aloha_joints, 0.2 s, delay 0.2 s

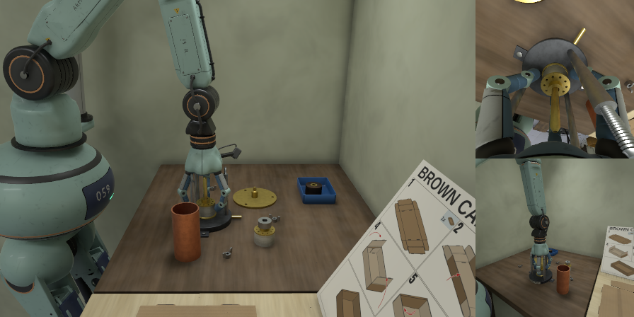R joints -1 34 130 0 11 83, 358 6 847, 0 0 -100, 14 -99 0, 55, tips 0 -35 146, 31 18 146, -31 18 146. Torso joints 315. Camera 553 -808 1274, -13 93 -35, 99 14 0
[-0.017, 0.601, 2.271, -0.004, 0.191, 1.453, 0.38, 0.000, -0.035, 0.146, 0.031, 0.018, 0.146, -0.031, 0.018, 0.146, 0.315]

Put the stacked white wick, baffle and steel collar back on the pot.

[-0.017, 0.456, 2.289, -0.003, 0.317, 1.452, 0.39, 0.000, -0.036, 0.147, 0.031, 0.017, 0.146, -0.031, 0.018, 0.146, 0.315]
